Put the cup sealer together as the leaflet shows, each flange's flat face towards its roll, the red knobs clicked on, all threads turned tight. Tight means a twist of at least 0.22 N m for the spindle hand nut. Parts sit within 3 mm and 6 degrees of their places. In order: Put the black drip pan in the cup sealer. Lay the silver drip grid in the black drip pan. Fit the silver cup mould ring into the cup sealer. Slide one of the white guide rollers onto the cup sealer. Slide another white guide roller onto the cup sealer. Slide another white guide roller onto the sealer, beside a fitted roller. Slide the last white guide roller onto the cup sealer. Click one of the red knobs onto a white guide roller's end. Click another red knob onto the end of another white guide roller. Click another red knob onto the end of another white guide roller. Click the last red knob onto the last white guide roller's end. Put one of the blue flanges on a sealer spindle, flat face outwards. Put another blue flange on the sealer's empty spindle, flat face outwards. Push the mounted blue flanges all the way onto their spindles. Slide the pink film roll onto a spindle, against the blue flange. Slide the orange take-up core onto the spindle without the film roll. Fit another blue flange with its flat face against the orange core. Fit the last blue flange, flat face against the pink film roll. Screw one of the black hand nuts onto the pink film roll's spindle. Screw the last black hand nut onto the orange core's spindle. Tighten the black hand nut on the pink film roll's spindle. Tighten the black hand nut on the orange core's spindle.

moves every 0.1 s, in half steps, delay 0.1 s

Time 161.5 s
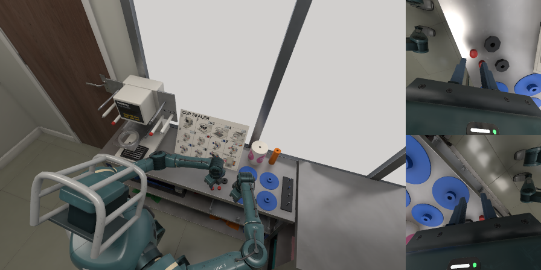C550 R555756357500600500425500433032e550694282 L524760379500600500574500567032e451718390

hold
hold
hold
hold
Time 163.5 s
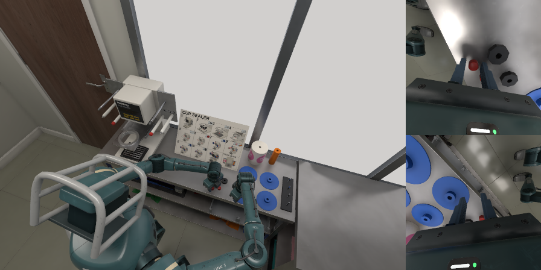C550 R555756357500600500425500433032e550694282 L523773380501600499574500567032e449723390

hold
hold
L500500500500500500468
hold
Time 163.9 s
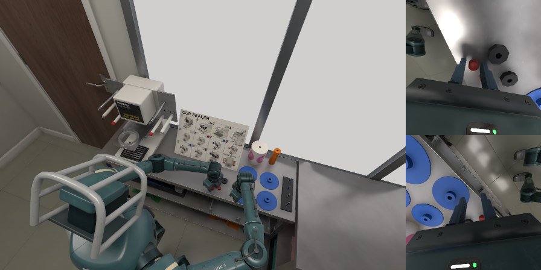C550 R555756357500600500425500433032e550694283 L523773380501600499574500567032e449723390

hold
hold
hold
hold
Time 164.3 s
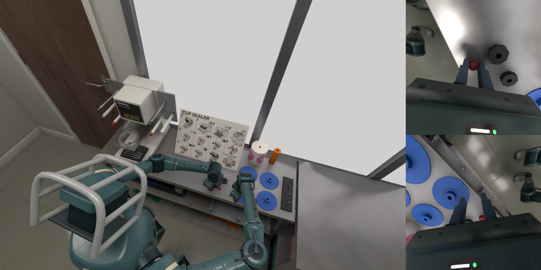C550 R555756357500600500425500433032e550694283 L523773380501600499574500567020e449723390

hold
hold
hold
hold
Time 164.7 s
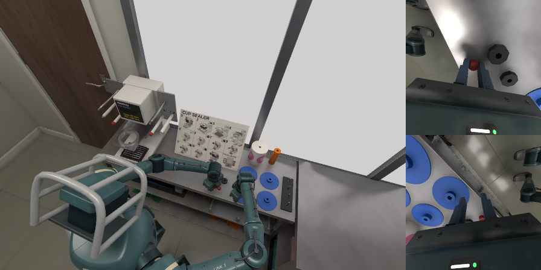C550 R555756357500600500425500433032e550694282 L523773380501600499574500567020e449723390

hold
hold
hold
hold
